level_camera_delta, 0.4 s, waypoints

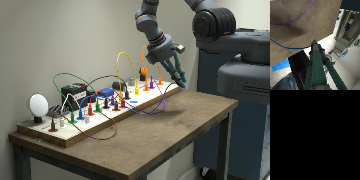R 188 459 1623, 49 84 22, -4 -23 97, 14. Base. Camera 585, 0 29 96, 100 -1 0

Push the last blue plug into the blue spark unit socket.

R443479496472496544486 B500500500
